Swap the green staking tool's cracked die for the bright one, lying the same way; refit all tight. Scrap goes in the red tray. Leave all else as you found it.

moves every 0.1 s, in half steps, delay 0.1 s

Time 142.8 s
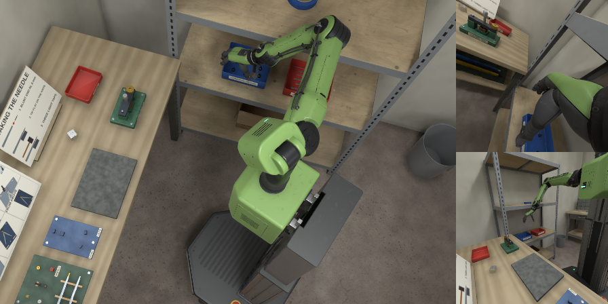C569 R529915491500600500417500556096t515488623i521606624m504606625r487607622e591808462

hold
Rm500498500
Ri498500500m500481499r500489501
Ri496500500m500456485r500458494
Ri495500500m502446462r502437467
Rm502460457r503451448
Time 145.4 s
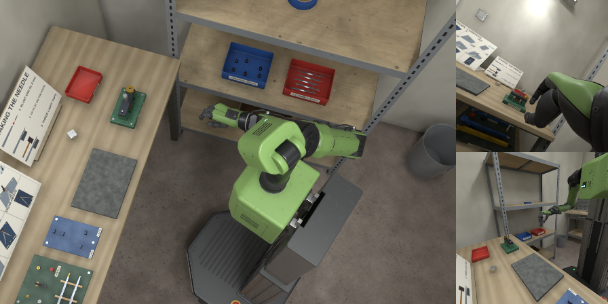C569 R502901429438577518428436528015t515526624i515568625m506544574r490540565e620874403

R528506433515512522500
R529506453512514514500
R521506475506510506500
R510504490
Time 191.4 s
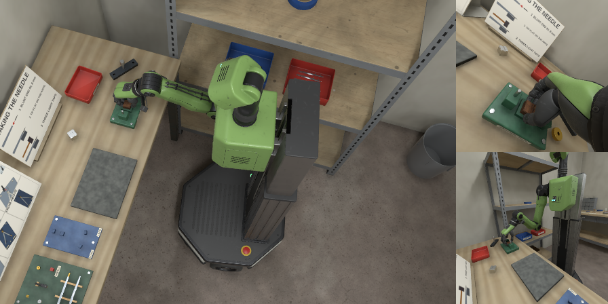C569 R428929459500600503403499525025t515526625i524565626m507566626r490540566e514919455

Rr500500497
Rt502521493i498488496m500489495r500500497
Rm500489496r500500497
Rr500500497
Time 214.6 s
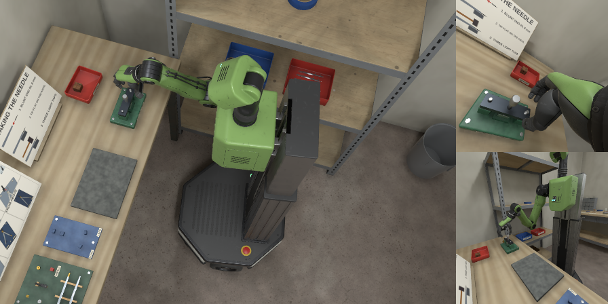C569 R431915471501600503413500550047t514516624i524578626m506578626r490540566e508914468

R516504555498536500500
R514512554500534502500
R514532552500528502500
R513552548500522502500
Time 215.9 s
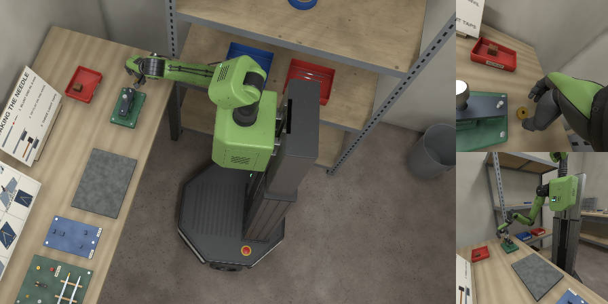C569 R436928487500600501431499573047t514516624i524578626m506578626r490540566e519911480

Rt501499500i500501500m500499499
Rt500493501i498508501m500489495
Rt500483501i495518501m499474479
Rt500477499i494523498m500469460
Rt501480498i494518497m501481462
Rm501493476
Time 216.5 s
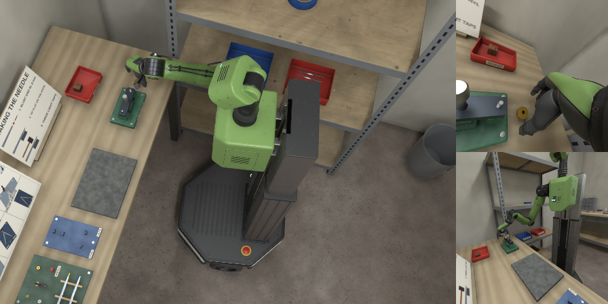C569 R436928487500600501431499573058t515500625i519596626m505550602r490540566e519911480

Rt500495499m500499489
Rm500499494
hold
R500510500t500508501i499492501
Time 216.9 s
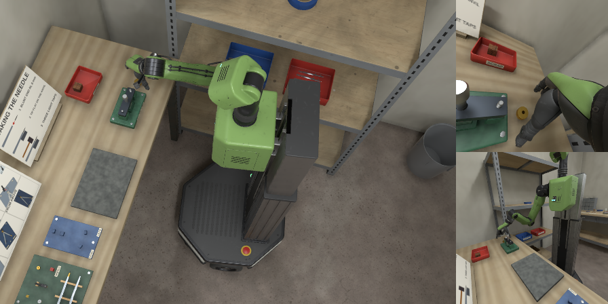C569 R436928487500600501431499573072t515488623i516605624m506543575r490540566e519911480

R500528500500496500500t500513501i499489501
R500540502500494500500t500514501i500487501
R500540500500492500500i500487500
R500530500500494500500i500487500
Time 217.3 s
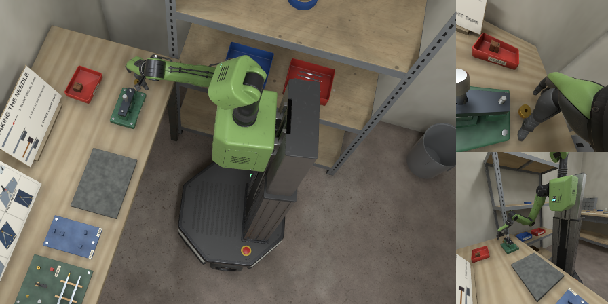C569 R436934487500600501429499571050t515502627i515592625m506543575r490540566e523912479

Rt500503498i500488500
Rt500509499i500488500
Rt500511500i500488500
R500500500t500512500i500488500
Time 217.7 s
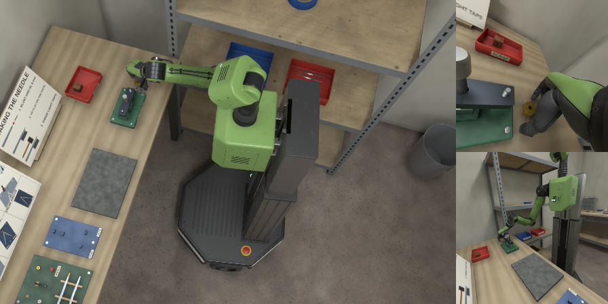C569 R436937487500600501428499569035t515510624i515575625m506543575r490540566e524912478

Rt500511500i500488500
Rt500510500i500495500
Rt500510500i500495500
Rt500510500i500500499
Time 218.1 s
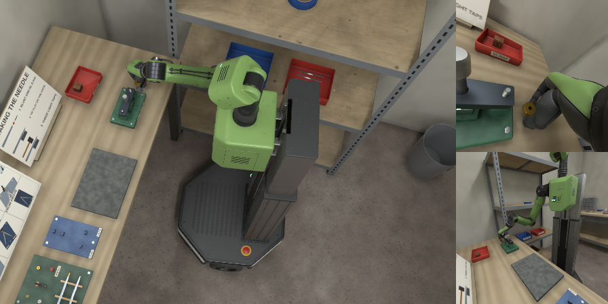C569 R436937487500600501428499569017t515522624i515564626m506543574r490540566e524912478

Rt500501500i500495499
Rt501504498i502489497m500500498r500500498
Rt501509497i502483495m500500497r500500497
Rt501513497i502486496m500500497r500500497
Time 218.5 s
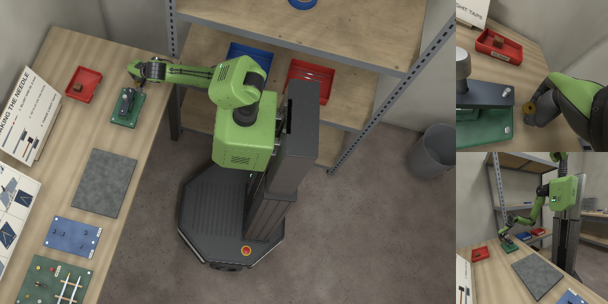C569 R436937487500600501428499569014t515523624i516562625m506543573r490540565e524912478

Rt502516496i502487496m500500497r500500497
Rm500500497r500500497
Rm500500497r500500497
Ri502486496m500500497r500501497
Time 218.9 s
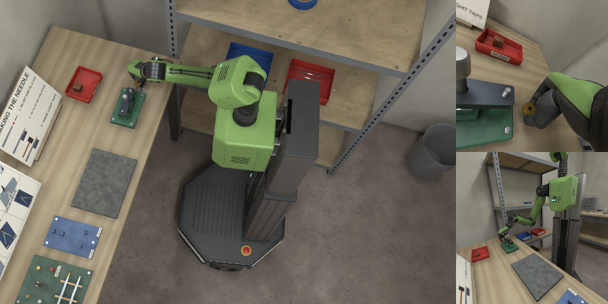C569 R436937487500600501428499569013t515524624i515562625m506543570r490540561e524912478

R500486498500502500500
R500464498500506500500t501514497m500500497r500501498
R498436496500508500500
R496414494500510500500m500500497r500501498
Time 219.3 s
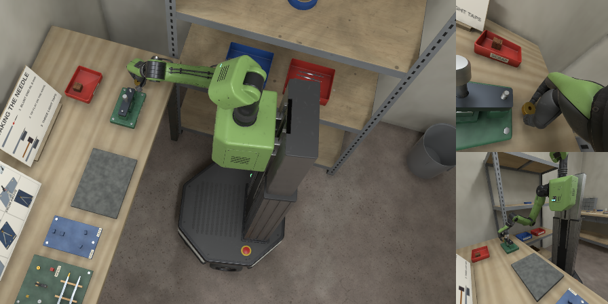C569 R436934487500600501429499571013t515524624i515562626m506543567r490541558e522912479

R495410480500502500500
R489422460498488498500
R484448443498476498500t502514497m500501499r500501499
R482474439498468500500
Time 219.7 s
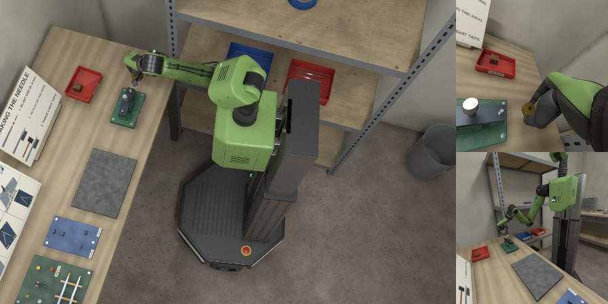C569 R434917483500600501430499571014t515524624i515562626m506543564r490542556e511911478

R486494446500470500500
R487502458500474500500
R491506472500482500500
R494512484
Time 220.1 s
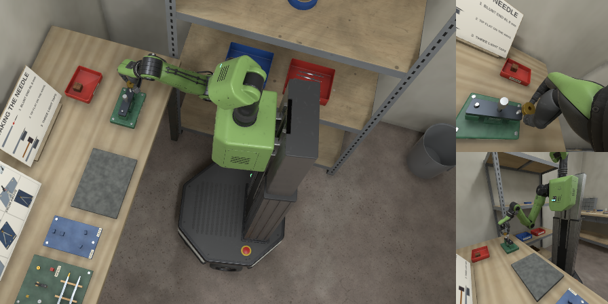C569 R431914472500600501416500555014t515524624i515562626m506544563r490543555e507914469

R498512494
R500508498498500500500
hold
hold
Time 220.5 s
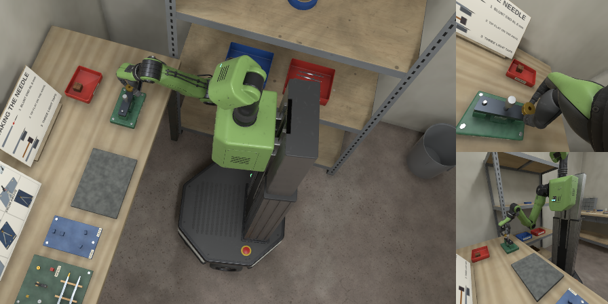C569 R431916470500600500414500552014t515524624i515562626m506544563r490543555e507914467

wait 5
R500500502
R500504504
R500508502
R500510502
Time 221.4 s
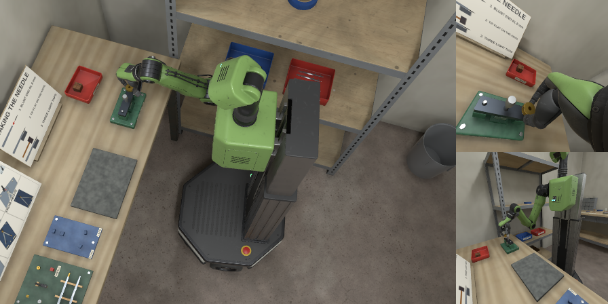C569 R431916470500600500414500552014t515524624i515562626m506544563r490543555e508915467

R500512500
R500510500
R500504500
hold
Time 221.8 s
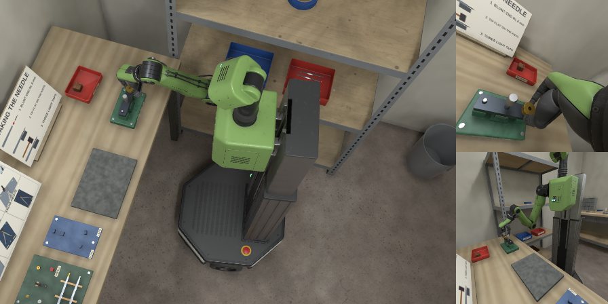C569 R431918470500600500414500552014t515524624i515562626m506544563r490543555e509915467

hold
Rt501508499i501492498
Rt500501500i500499500
Rt500499500i500501500
Rt500498500i500503500
Rt500497500i500504500
Rt500494500i499510500m500500502r500499502
Rt501496500i500508500m500500504r500499505
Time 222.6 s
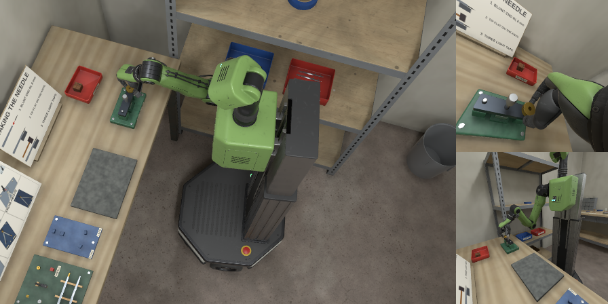C569 R431918470500600500414500552020t515520624i515566626m506544563r490543555e509915467

Rt501500500r500499505
Rt500503500m500499507r500499505
Rm500499507r500499505
R508500498502498500500r500499505
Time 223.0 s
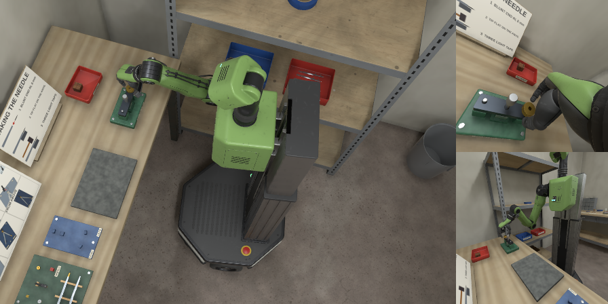C569 R431918470500600500414500552025t515519624i515573626m506544568r490542561e509915467

R522502497r500499503
R534502497504498498500m500500501
R538500501504498498500
R514500514506500498500i500498499
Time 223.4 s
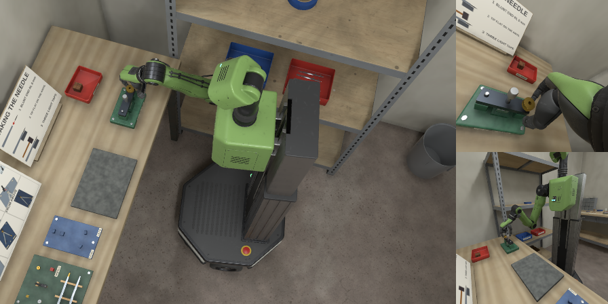C569 R435919470501600502414499550024t515520624i515576626m506543574r490540566e515915468

R463500533508500500500i500496499
R439500532
R460502505498500500500
R489500480492500502500i500500501
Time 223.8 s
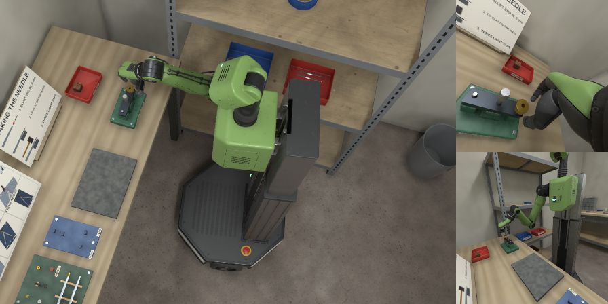C569 R430919475501600506414498550023t515520624i515573625m506543574r490540566e510914471

R495498468490500502500i500501500
R483498471490500502500t507502500
R469498479492500502500t508504500
R485498480492500502500t508507500
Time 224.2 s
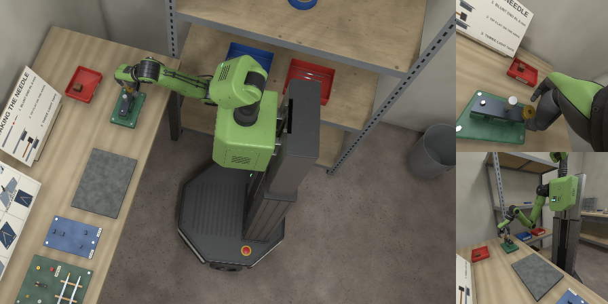C569 R427919470501600499414501550029t511514625i515573625m506543574r490540566e506915465

R533498465492500502500t506510499i500499500
R559500468494500500500t502508499
R540498495500500500500t498501500
R511500520506500498500t497498500
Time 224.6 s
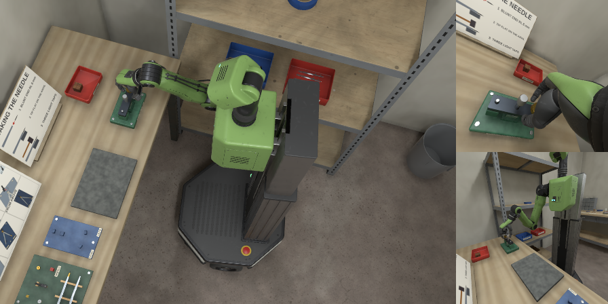C569 R432919464500600495413502550020t519523624i515573625m506543574r490540566e510916462

R507502532510500498500t497497500
R521500531510500498500
R533500521508502498500i499495499
R513500520506502498500i499494499
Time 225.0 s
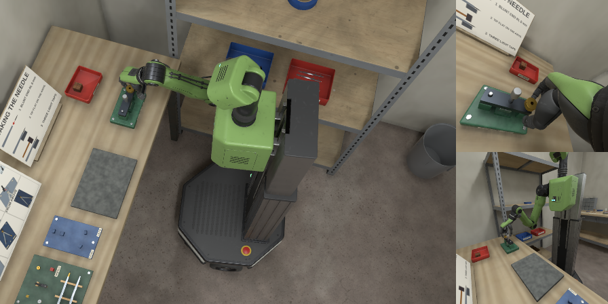C569 R435919470500600502413499550024t515521624i515577626m506543574r490540566e515915468

R463500535508500498500i500493499
R439500534i500496500
R462502507498500500500i500500501
R491500480492500502500i500502500
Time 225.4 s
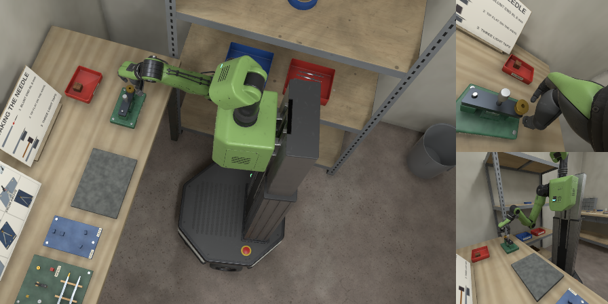C569 R429919475502600506414499550023t514519624i515571625m506543574r490540566e509914470

R495498468490500504500i500502500
R483498471490500504500t505503501
R469500481492500502500t506504500
R485500480492500502500t507507500
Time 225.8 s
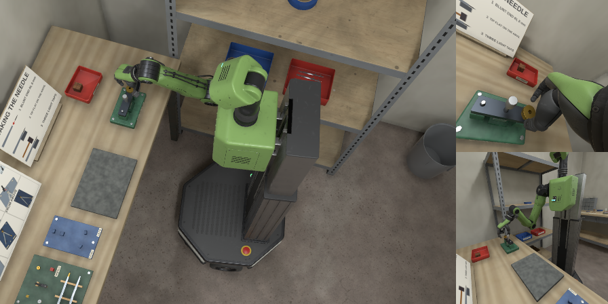C569 R427919470500600499414501550029t512514625i515573625m506543574r490540566e506915465

R533498465492500502500t505511499
R561500468494500500500t502509499
R540498495500500500500t499501500
R511500520506500498500t498497500
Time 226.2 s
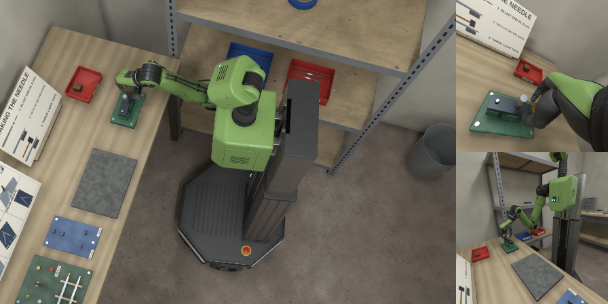C569 R433919464500600495414502550021t518524624i515576626m506543574r490540566e511916463

R507502532510500496500i500495499
R519500531510500498500i499495499
R533500519508500500500i499494499
R515500520508500498500t499500500
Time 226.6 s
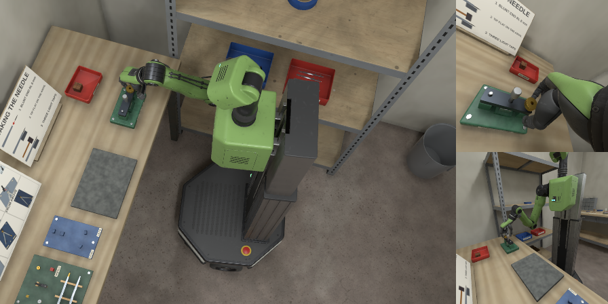C569 R435919470500600502413499550024t516521624i515577625m506543574r490540566e515915468

R465500535508500498500i500493500
R439500534
R460502507498502500500i500501500
R491500480492500502500
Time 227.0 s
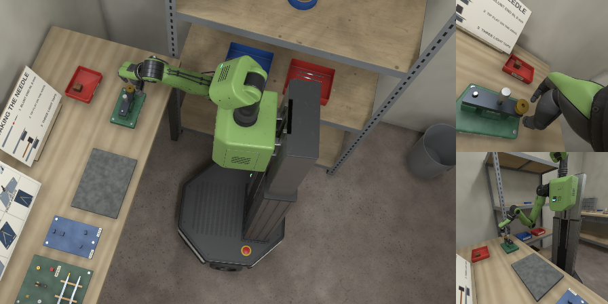C569 R429919475502600506414498550023t514519624i515571625m506543574r490540566e509914470

R495498468490500504500t503502500
R483498471490500502500
R469498481492500502500t506504500
R485500480492500502500t507507500
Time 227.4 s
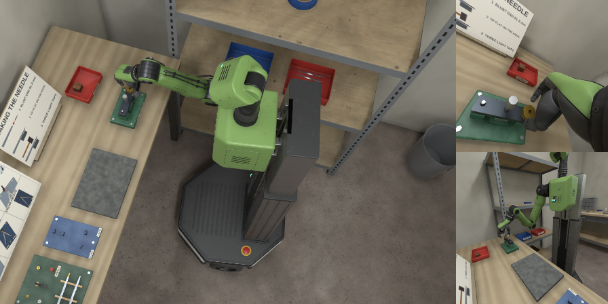C569 R428919470501600500414501550027t511516624i515573625m506543574r490540566e507915466

R533498465492500502500t506510500
R561500468494500500500t502508500
R540498493500500500500t498501500
R509500520508500498500t497498500
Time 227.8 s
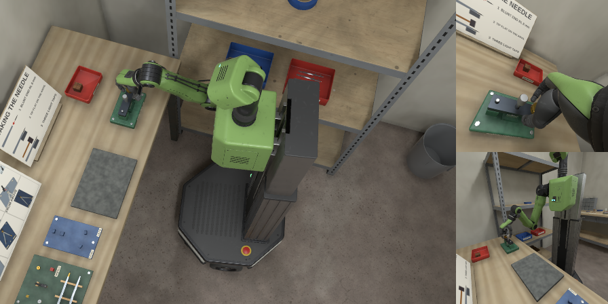C569 R433919464500600495414502550021t518523625i515576625m506543574r490540566e511917463

R507502532510500498500
R521500531510500498500i499495500
R533500521508502498500
R513500520506502498500i500493500
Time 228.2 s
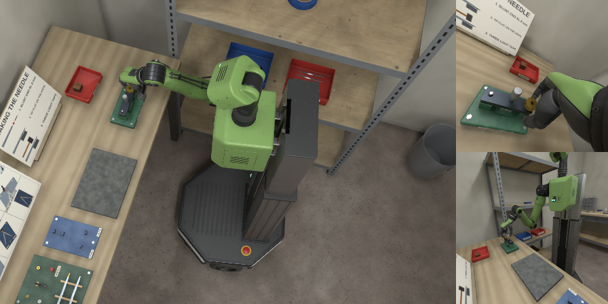C569 R435919470501600502413499550024t515521624i515577626m506543574r490540566e515915468

R463500535508500498500i501492499
R439500534
R462502507498500500500i500501500
R491500480492500502500i500503500
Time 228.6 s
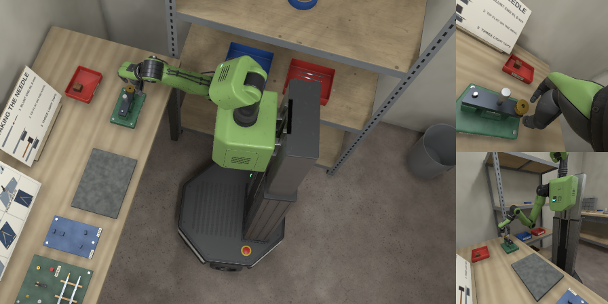C569 R429919475502600506414499550022t514519625i515570625m506543574r490540566e509914470

R495498468490500504500t503502500
R483498471490500504500
R469498481492500502500t507503500
R485498480492500502500t507506499
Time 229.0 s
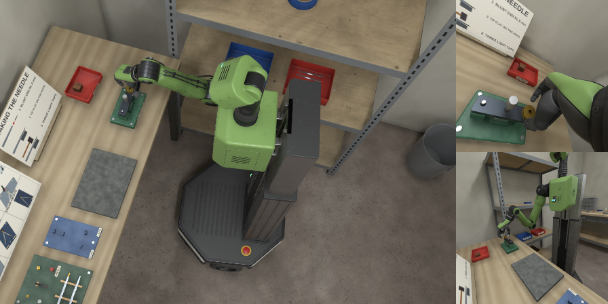C569 R427919470500600499414501550029t511515625i515573625m506543574r490540566e506915465

R533498465492500502500t506510499
R561500468494500500500t502508499
R540500495500500500500t499501500
R511500520508500498500t497498500
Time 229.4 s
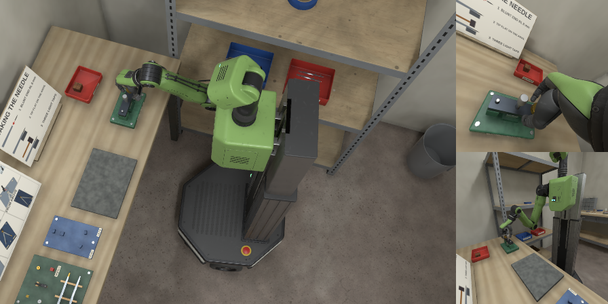C569 R432919464500600495414502550021t518523624i515573625m506543574r490540566e510916462

R507502532510500496500
R521502531510500498500i498496500
R533500521508500498500i498495500
R515500520506502498500i499493500
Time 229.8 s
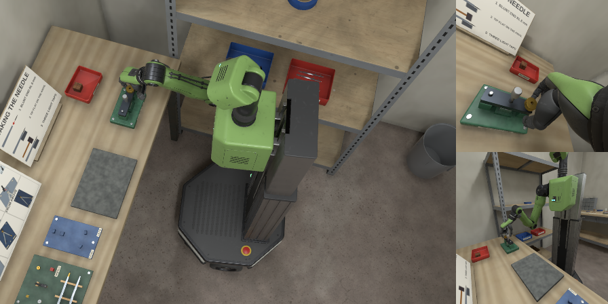C569 R435919470500600502413499550025t515521624i515578626m506543574r490540566e515915468

R463500535508502498500i500492499
R437500534506500500500i501497500
R460500507498500500500i501501500
R491500478492500502500
